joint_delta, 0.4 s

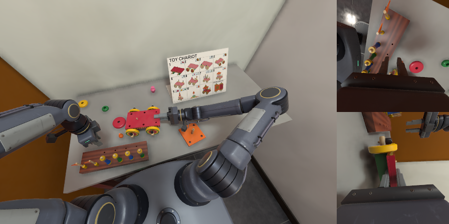R joints 57 60 44 120 49 33 -62, 414 -68 76, 25 96 -14, 3 14 99, 17. L joints -13 6 -6 122 -21 57 -56, 335 212 138, -3 -3 -100, 97 26 -4, 23. Torso joints 487. Base. Camera 41 -21 670, 54 -17 -82, -29 -96 0

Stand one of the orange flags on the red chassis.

R503507501497500507496490 L548380464612446476258500 B500500500
